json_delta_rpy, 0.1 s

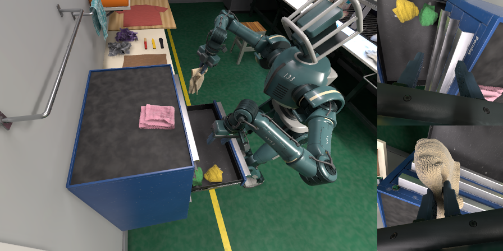R 462 -171 1026, 27 -12 -95, -51 83 -25, 12. L 501 271 1017, 25 -15 -96, 97 0 25, 52. Base. Camera 712 651 1639, -15 -60 -79, -98 19 4

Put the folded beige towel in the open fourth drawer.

{"right": {"position": {"x": -1.2, "y": -5.4, "z": -13.0}, "rotation": {"roll": 0.4, "pitch": 0.6, "yaw": -3.0}, "grip": 0.07}}
